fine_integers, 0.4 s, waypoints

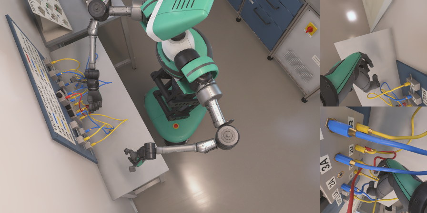R 574 14 919, 43 88 -19, 5 -23 -97, 14, tips 19 26 106, 17 67 107, 6 43 74, -10 40 66, -21 39 59. L 495 328 967, 47 -72 -51, 1 -57 82, 14, tips 18 -27 107, 18 -67 108, 6 -44 74, -10 -40 66, -21 -39 60. Base. Camera 428 619 2209, -15 -33 -93, -88 47 -2
57449,1441,91942,-17620,2698,-4337,1407,1945,2589,10628,1735,6678,10698,650,4314,7383,-1004,4013,6580,-2149,3902,5943,49504,32783,96694,21271,2861,5293,1357,1752,-2687,10681,1768,-6722,10767,622,-4365,7447,-1002,-4040,6607,-2146,-3897,5969,0,0,0

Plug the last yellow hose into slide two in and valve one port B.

54668,-110,92403,-17635,2681,-4290,827,1746,3005,10631,1734,6526,10706,650,4340,7370,-1005,4003,6545,-2099,3890,5923,49468,32770,96730,21276,2862,5298,1371,1743,-2668,10682,1769,-6726,10762,621,-4316,7454,-1014,-4056,6537,-2124,-3899,5976,-19,15,6
